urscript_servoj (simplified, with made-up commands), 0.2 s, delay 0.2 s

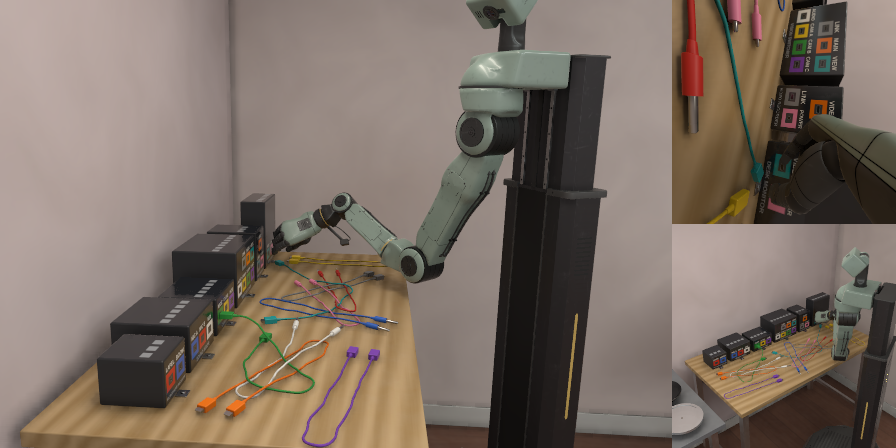R joints 69 22 94 39 -68 -106, 432 -598 57, 26 -74 -62, 95 33 0, 19, tips 19 31 149, 20 85 152, 8 53 89, -13 48 79. Torso joints 551. Base. Camera 862 1182 525, -32 -93 -20, -95 32 1
servoj([1.2102, 0.3806, 1.6331, 0.6826, -1.1879, -1.8418])
rq_move(213)
set_thumb([0.019, 0.031, 0.149])
set_index([0.020, 0.085, 0.152])
set_middle([0.008, 0.053, 0.089])
set_ring([-0.013, 0.048, 0.079])
set_torso([0.551])
set_base([0.000, 0.000, 0.0000])

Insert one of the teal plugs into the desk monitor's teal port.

servoj([1.2115, 0.3793, 1.5887, 0.6964, -1.1544, -1.8762])
